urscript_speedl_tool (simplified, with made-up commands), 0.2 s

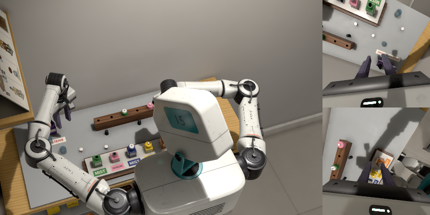R 117 1585 1073, 0 100 0, 61 0 -79, 36. L -300 1568 1075, 0 100 0, -64 0 -77, 41. Base. Camera 1728, 5 80 60, 100 -7 0

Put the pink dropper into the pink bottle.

right: speedl(in_tool([0.051, -0.156, -0.027, 0.00, 0.00, -1.37]), a=5)
right: rq_move(174)
left: speedl(in_tool([0.000, 0.000, 0.000, 0.00, 0.00, 0.00]), a=5)
left: rq_move(174)
set_base([0.000, 0.000, 0.00])
